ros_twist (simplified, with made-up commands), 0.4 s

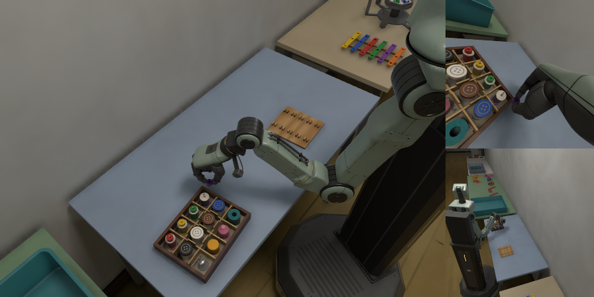R 508 -261 97, 0 -1 -100, 78 -62 0, 5, tips 20 38 148, 22 71 150, 8 54 76, -14 52 68. Base. Camera 713 352 1025, -25 -59 -77, -90 43 -4

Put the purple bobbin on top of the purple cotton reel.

twist: {linear: {x: 0.064, y: 0.052, z: -0.009}, angular: {x: -0.01, y: 0.01, z: -0.04}}
gripper: {position: 0.000}
thumb: {thumb_x: 0.000, thumb_y: 0.000, thumb_z: 0.000}
index: {index_x: 0.000, index_y: 0.000, index_z: 0.000}
middle: {middle_x: 0.000, middle_y: 0.000, middle_z: 0.000}
ring: {ring_x: 0.000, ring_y: 0.000, ring_z: 0.000}
cmd_vel: {linear: {x: 0.000, y: 0.000}, angular: {z: 0.000}}
